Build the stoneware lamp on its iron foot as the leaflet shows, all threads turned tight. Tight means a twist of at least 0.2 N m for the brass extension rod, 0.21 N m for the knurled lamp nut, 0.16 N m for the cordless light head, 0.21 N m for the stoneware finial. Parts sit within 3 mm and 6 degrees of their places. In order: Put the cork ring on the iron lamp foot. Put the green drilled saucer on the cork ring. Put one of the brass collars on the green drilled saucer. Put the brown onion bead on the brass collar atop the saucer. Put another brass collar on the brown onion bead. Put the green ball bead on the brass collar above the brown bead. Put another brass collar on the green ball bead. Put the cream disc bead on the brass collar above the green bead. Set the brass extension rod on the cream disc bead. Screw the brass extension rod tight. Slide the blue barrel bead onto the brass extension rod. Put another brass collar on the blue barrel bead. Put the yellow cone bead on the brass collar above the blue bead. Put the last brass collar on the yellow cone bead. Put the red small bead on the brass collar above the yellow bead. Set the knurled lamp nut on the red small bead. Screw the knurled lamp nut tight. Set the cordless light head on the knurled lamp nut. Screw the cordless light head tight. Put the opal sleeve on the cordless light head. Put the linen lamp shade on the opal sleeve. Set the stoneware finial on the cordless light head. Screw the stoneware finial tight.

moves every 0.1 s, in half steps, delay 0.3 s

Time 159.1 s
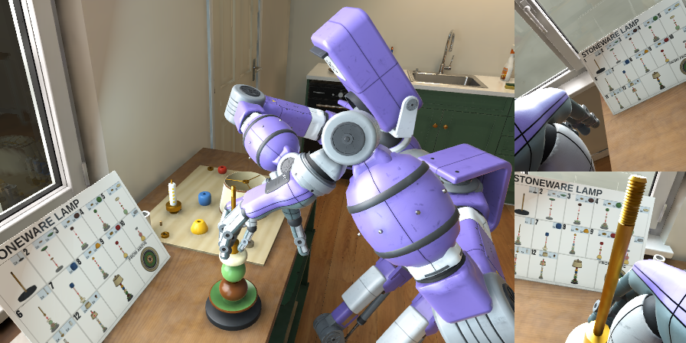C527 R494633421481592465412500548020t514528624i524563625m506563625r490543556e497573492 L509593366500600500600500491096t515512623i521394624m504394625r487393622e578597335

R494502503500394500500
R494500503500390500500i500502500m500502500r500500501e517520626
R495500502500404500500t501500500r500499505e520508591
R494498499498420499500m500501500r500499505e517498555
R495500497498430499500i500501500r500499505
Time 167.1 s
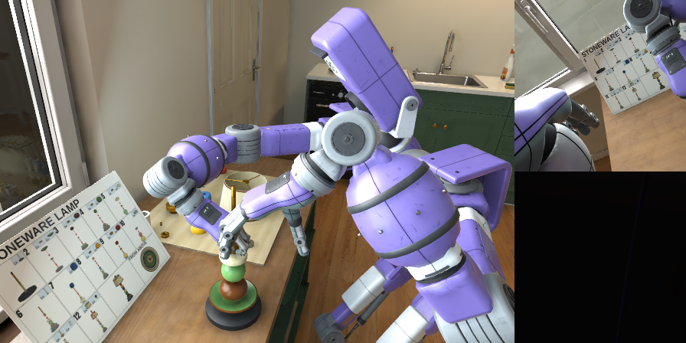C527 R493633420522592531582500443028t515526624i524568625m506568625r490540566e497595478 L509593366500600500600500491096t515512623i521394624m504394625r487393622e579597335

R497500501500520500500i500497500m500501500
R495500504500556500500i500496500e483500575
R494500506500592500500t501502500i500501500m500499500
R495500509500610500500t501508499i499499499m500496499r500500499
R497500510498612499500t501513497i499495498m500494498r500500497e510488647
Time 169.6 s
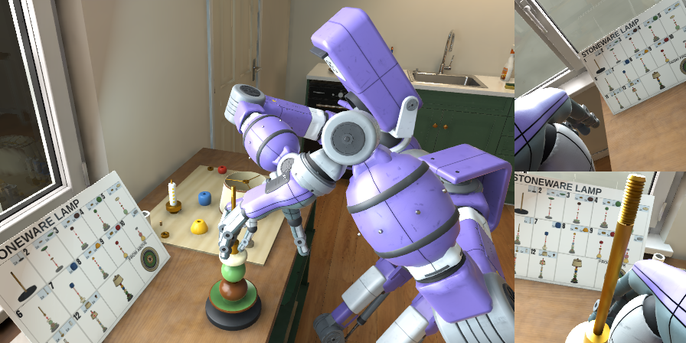C527 R494634421481592465413501549019t514529624i524563625m506563625r490543556e497573492 L509593366500600500600500491096t515512623i521394624m504394625r487393622e578597335

R497500498503494499500t500499500i500501500
R497500501501486498500t500499500i500502500m500502500
R495500502501452498500t500498500i500503500m500502500
R495502502500414500500m500502500e499506614
R494502503500394500500
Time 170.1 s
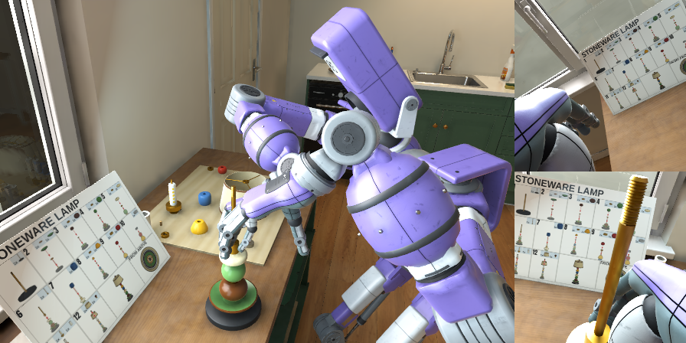C527 R494634421481592465412500547022t513527624i523564625m506564625r490543556e497573492 L509593366500600500600500491096t515512623i521394624m504394625r487393622e579597335

R494500503500394500500e516522623
R493500501500406500500t501500500i500501500m500502500r500499504
R494498499500420500500r500499505e516500557
R497500498498430499500t502499500i500502500r500499505
R495498497498434499500r500499505
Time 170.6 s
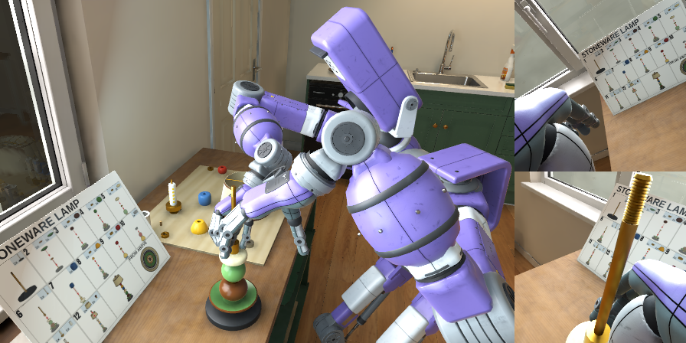C527 R493634421510592463403500474026t513525624i523567625m506567625r490543556e498576518 L509593366500600500600500491096t515512623i521394624m504394625r487393622e579597335

R493498496498438499500r500499505
R495498497500438500500e488544493
R497500496500438500500
R497502496500428500500
R498500495500416500500
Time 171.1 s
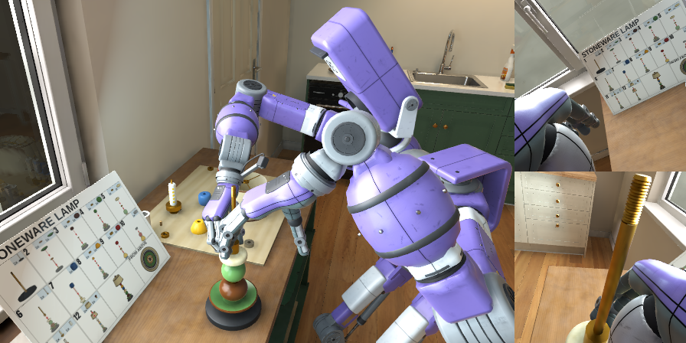C527 R493634421531592477441500419029t515525624i523569625m506568625r490541564e500578525 L509593366500600500600500491096t515512623i521394624m504394625r487393622e579597335

R499500493498404499500
R502500492500396500500e483526378
R505500491500388500500e496508356
R505500491500386500500e511500341
R506500494502404501500e521496363
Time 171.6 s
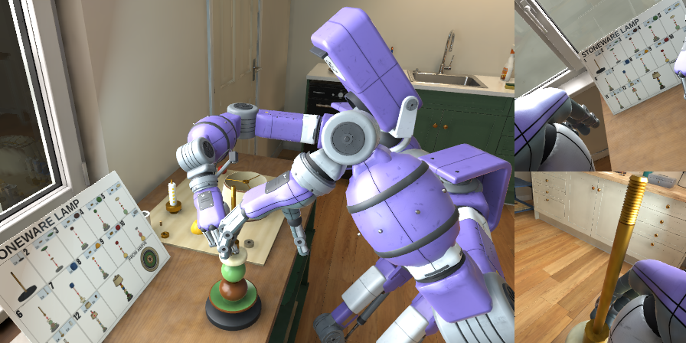C527 R493634420539592504510500400029t515524624i524569625m506568625r490541566e495592511 L509593366500600500600500491096t515512623i521394624m504394625r487393622e579597335

R504500497503448502500
hold
R498500503501498503500
hold
hold
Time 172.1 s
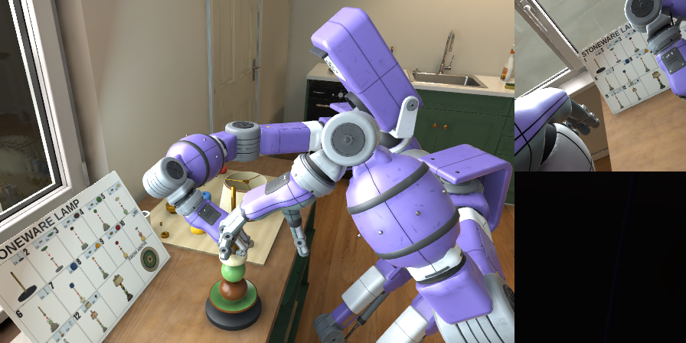C527 R493633420524592531581499442029t515524624i524569625m506568625r490541566e497593479 L509593366500600500600500491096t515512623i521394624m504394625r487393622e579597335

hold
Rt500501500m500499500
Rt500504500i500497500m500496500
R500500500500504500500
R500500500500506500500t500504500m500496500
R500500500500510500500t500504500i500497500m500498500
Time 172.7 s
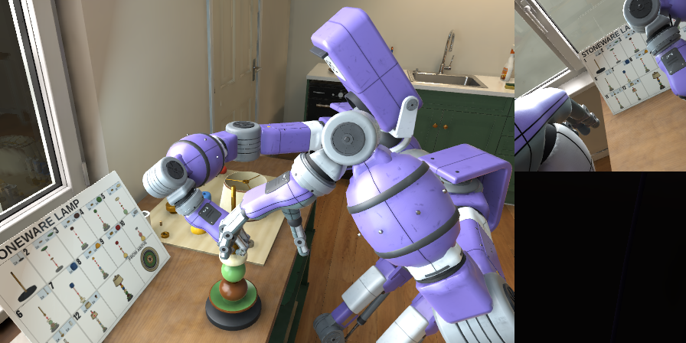C527 R493633420522592531582500442029t515525624i524569625m506568625r490541566e497593479 L509593366500600500600500491096t515512623i521394624m504394625r487393622e579597335

R499500502500520500500t500499500m500501500
R496500503500556500500i500497501m500501500
R495502504500592500500t500503499i500501500m500498499e485498629
R495502509500608500500t501509498i500498499m500495499r500500499
R497500510498612499500t501514497i499496498m500493498r500500497e510480647
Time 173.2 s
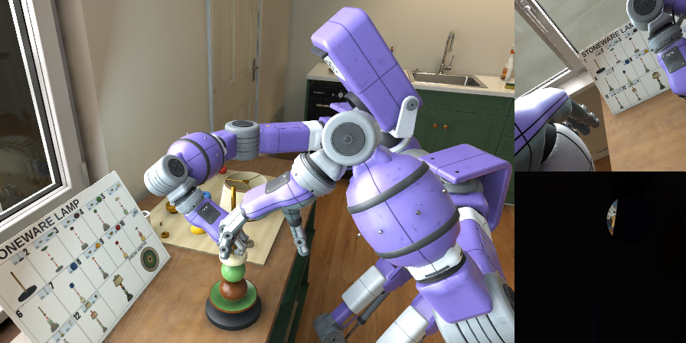C527 R493633420525592529576500435022t515528624i524565625m506565625r490541566e496593482 L509593366500600500600500491096t515512623i521394624m504394625r487393622e579597335

R501498507497602498500t502514497i499493498m500493498e518468620
R503498506497588501500r500500497
R503500504497580501500r500500497e524438559
R503498502498570499500
R503498502498564499500t504513496r500501497
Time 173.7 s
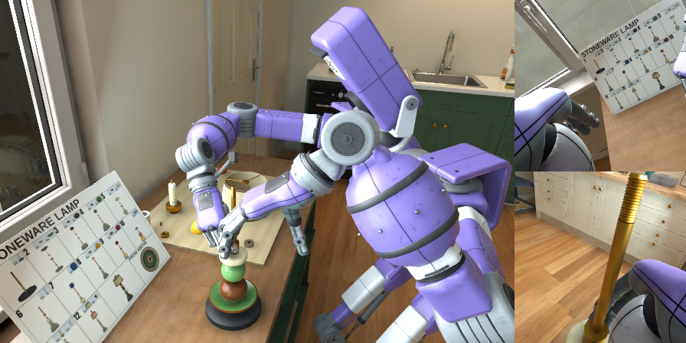C527 R493634421539592498493501400019t513530624i524565625m506563625r490541563e496589516 L509593366500600500600500491096t515512623i521394624m504394625r487393622e579597335

R506500501500560500500e511468509
R506500501500562500500
R504500500500568500500r500501497
R505498498499572502500
R505498498499582502500
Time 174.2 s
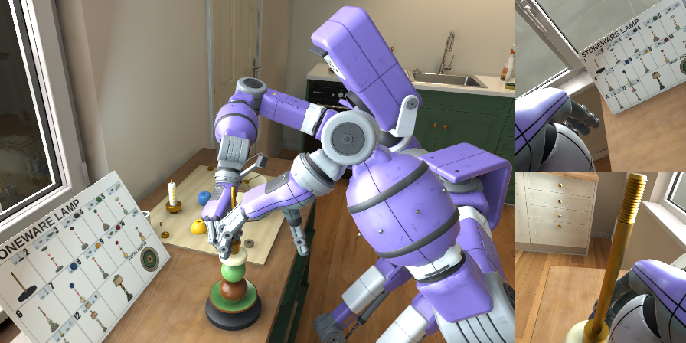C527 R493634421529592474433500426018t513530624i524564625m506563625r490541559e501575526 L509593366500600500600500491096t515512623i521394624m504394625r487393622e579597335

R505500496500598500500
R506500494500610500500e484480368
R506498494501610503500e496480356
R504498493501586503500e504492381
R500498496501544503500t506514497i499495499r500501500
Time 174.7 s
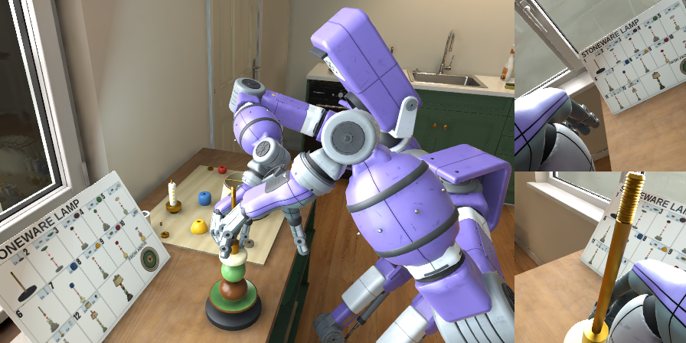C527 R494634421505592461400501491019t514530624i524564625m506563625r490542556e498574513 L509593366500600500600500491096t515512623i521394624m504394625r487393622e578597335

hold
hold
hold
R495498497502498501500t502507498i500497499m500497499
R495498497502496501500t499500500i500499500m500499500
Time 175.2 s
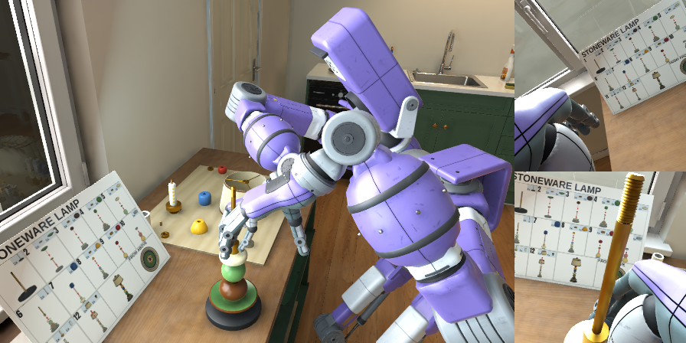C527 R494634421481592465413501549019t514530624i524564625m506563625r490543556e498571491 L509593366500600500600500491096t515512623i521394624m504394625r487393622e578597335

R495498497499492502500t500499500i500501500m500501500
R495498497499482502500t500499500i500502500m500502500
R494500499500444500500t501499500i500503500m500503500
R493502501500408500500t501498500i500503500m500503500e500508619
R492500502500392500500
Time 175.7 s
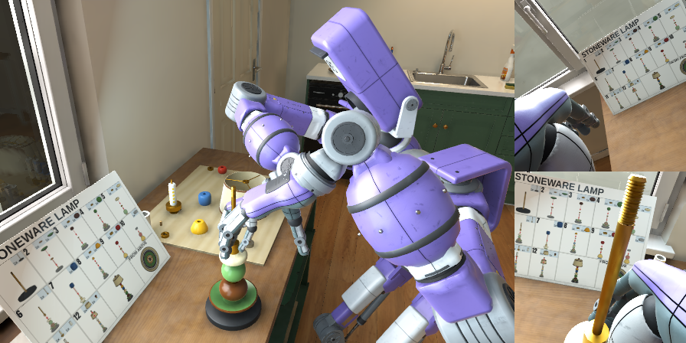C527 R494634421482592465411500546021t513528624i524564625m506563625r490543556e498571492 L509593366500600500600500491096t515512623i521394624m504394625r487393622e578597335

R495498502502394501500e515522616
R493500501500408500500m500501500r500499503e518512583
R494500499497426501500t501499500m500501500r500498506e516496545
R494500499497432501500m500501500r500497507
R497498498500436500500r500498506
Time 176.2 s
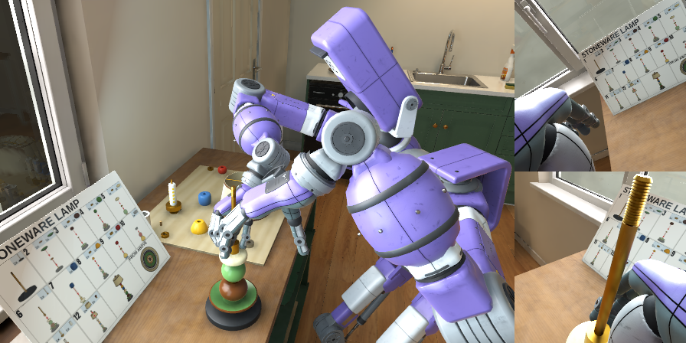C527 R494634421512592464405501470027t514525625i524568625m506567625r490543556e499575519 L509593366500600500600500491096t515512623i521394624m504394625r487393622e579597335

R495498497500440500500i500501500r500499504
R494500494498440499500e484560496
R496500495498438499500e478590486 Le500502500
R497500496500426500500r500500501e476600461
R498500495499408502500
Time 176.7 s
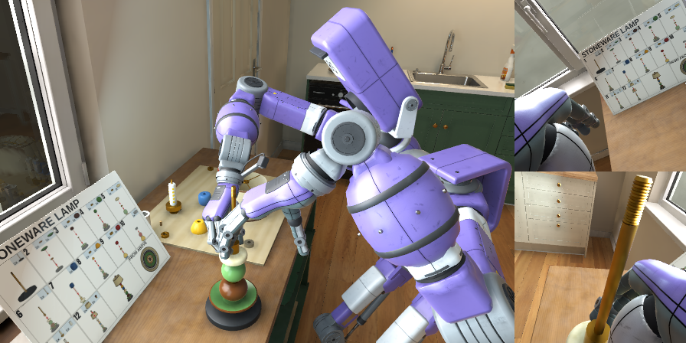C527 R493634421531592478441500419029t514525624i524568625m506568625r490540565e500575525 L509593366500600500600500491096t515512623i521394624m504394625r487393622e578597335

R501502494500398500500
R502500492500392500500
R505502491500386500500e499500350
R505502491501388503500e515482346
R503498495501414503500e521478379
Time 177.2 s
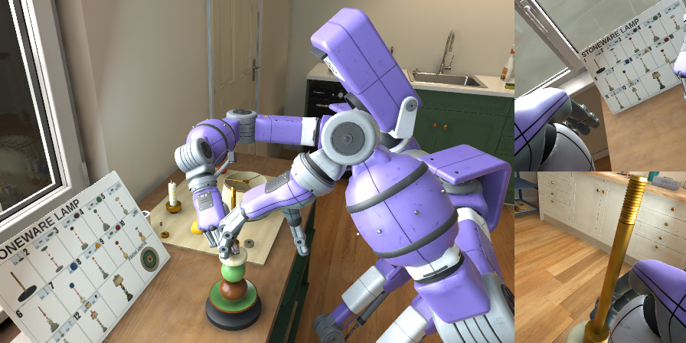C527 R493634420539592505513500401029t514524624i524569625m506568625r490540566e494596510 L509593366500600500600500491096t515512623i521394624m504394625r487393622e578597335

R503498499503458502500
hold
hold
hold
hold
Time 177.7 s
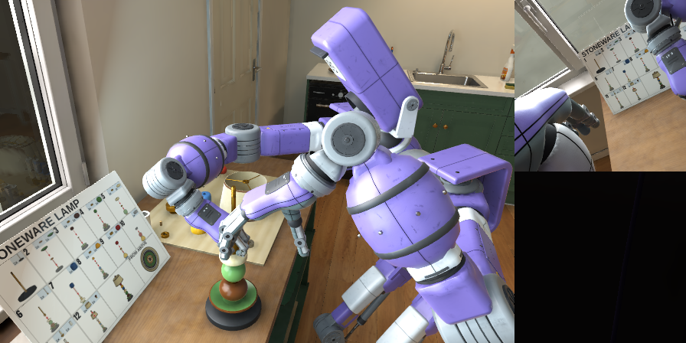C527 R493634420524592531582498442029t514525624i524569625m506569625r490540566e497594479 L509593366500600500600500491096t515512623i521394624m504394625r487393622e578597335

R501500498t501503500i500498500m500497500
Rt501506500i500496500m500495500
R498500499500504500500i500496500m500495500
R498500499500506500500t500505500i500495500m500498500
R500500500500510500500t500499500i500495500m500500499
